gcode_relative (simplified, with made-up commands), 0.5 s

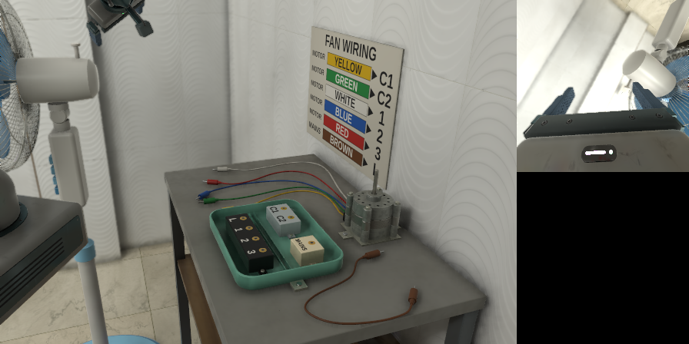R 520 -35 382, 75 46 -48, -67 53 -52, 110. Base. Camera -452 -597 491, 89 22 -40, 24 -97 0

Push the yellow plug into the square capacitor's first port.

G91 G1 X19.3 Y-62.7 Z-75.8 A-8.2 B8.6 C18.2 S110.0
